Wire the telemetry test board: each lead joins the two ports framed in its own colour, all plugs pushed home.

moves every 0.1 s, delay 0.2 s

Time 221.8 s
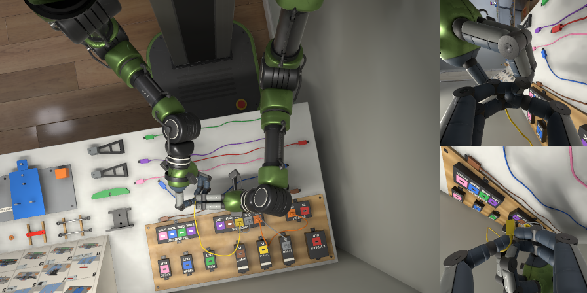C586 R481817241535573441557533575006t500487629i512510630m488512631e417801352 L478816239404527496527596496000t500497623i512495626m488506625e534797327

Lt500517506i500492503m500481504
Lt500519506i500489504m500481504
Rt500505497 Li500488504m500482505
Rt500503498i500498499m500495497 Li500488504
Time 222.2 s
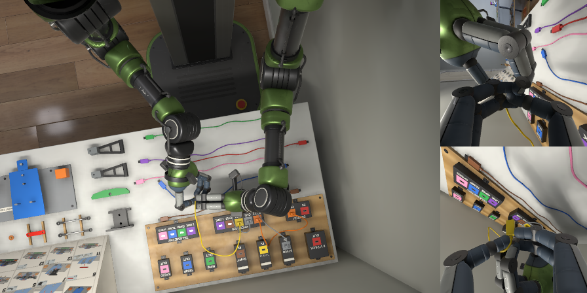C586 R481818241535573441557533575007t500487629i512509630m488513632e417801352 L479816239404527496527596496000t500501623i512494627m488502626e534797327

Rt500504498i500497498m500497498 Lt500507503i500490504
Ri500496498m500498499 L500499501t500502501
Rt500505498 L504498501
L510496501
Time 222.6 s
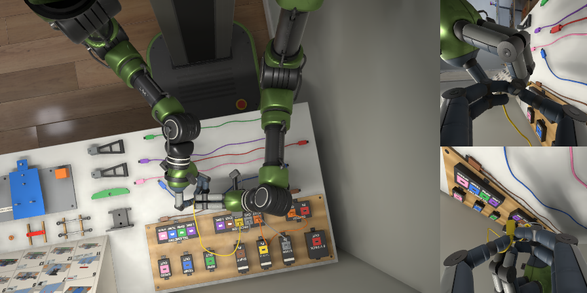C586 R480817241535573441558533575004t500488629i512510630m488507629e417801352 L479816239404527496527596496015t500517630i512484630m488486630e534797327

Rt500504498 L515495501i500497502
R500499501t500502500i500497499m500501501 L517494501i500502500
Rt500501500 L513496501i500504499
Li500505498
